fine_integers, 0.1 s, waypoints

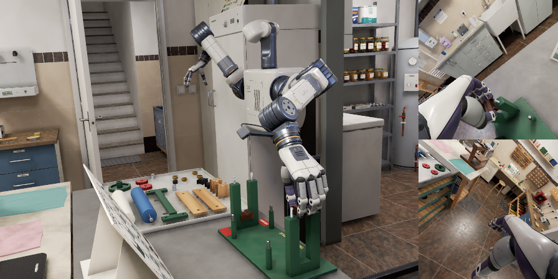R 193 -596 379, 0 0 -100, 100 0 0, 96, tips 15 -12 123, 21 106 124, 4 106 125, -13 107 122, -28 104 102. L 466 826 172, -1 -1 -100, -3 -100 1, 23, tips 14 -27 124, 22 -65 125, 3 -65 126, -13 -64 122, -28 -62 109. Base. Camera 914 1488 501, -34 -92 -20, -93 36 -6
19333,-59571,37941,22209,22214,-8,9600,1492,-1204,12306,2112,10565,12424,394,10632,12532,-1255,10668,12163,-2811,10437,10222,46563,82559,17180,31360,-520,-99,2350,1435,-2673,12409,2201,-6548,12528,340,-6498,12591,-1327,-6352,12197,-2754,-6185,10900,0,0,0

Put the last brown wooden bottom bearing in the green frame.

19332,-59574,37940,22209,22213,-8,9600,1492,-1200,12307,2112,10562,12425,393,10631,12533,-1256,10666,12164,-2811,10436,10223,46559,82559,16494,31410,-652,2,860,1263,-4895,11702,2145,-5455,12220,405,-5983,12411,-1256,-5775,12013,-2748,-6182,10902,-7,0,10
